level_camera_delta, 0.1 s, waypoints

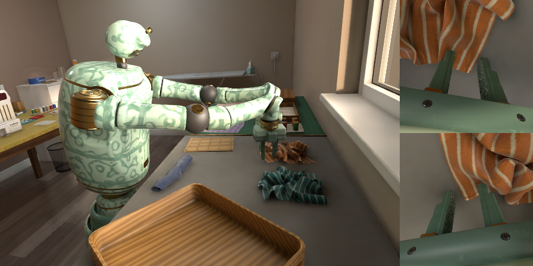R 231 429 916, 0 100 9, 100 0 1, 32. L 270 429 1076, -3 100 -6, -95 -1 30, 32. Base. Camera 454, -3 33 95, 100 8 0

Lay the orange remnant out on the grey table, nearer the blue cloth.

R507500500498493495500 L504501503499509496500 B500500500
